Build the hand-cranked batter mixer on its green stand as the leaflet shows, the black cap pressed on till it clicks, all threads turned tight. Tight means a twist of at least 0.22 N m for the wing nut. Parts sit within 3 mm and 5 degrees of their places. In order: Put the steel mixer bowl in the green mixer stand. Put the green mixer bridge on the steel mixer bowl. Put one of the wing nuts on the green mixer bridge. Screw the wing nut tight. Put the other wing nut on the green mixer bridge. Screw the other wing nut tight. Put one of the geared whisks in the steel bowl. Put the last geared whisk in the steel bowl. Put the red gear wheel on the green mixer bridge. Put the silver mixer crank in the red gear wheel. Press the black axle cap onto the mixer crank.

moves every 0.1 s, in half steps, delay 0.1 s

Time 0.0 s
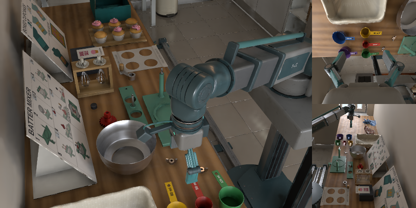C541 R516655377500600500472500596096e532606394

hold
B500498500
B500492500
B500484500
B500476500
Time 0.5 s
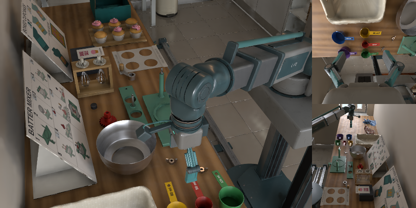C541 R515655379500600500472500596096e531606397

B500468500
B500461500
B500454500
B500448500
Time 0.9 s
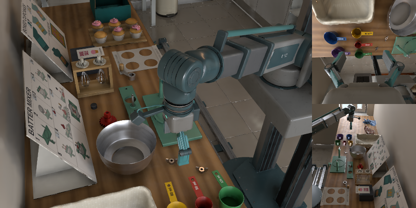C541 R511655394500600500472500596096e527606412

B500442500
B500438500
B500433500
B500430500
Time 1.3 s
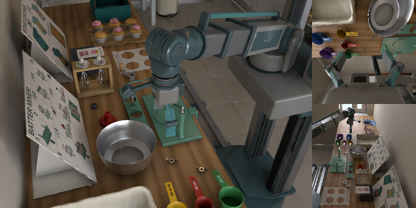C541 R504655419500600500472500596096e520606436

B500427500
B500426499
B500425499
B500425500
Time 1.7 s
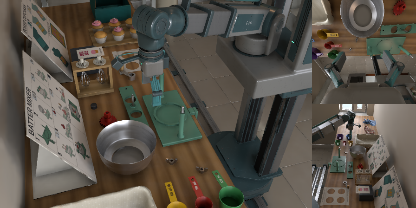C541 R496655445500600500472500596096e513606458

B500426500
B500428500
B500431500
B500435500
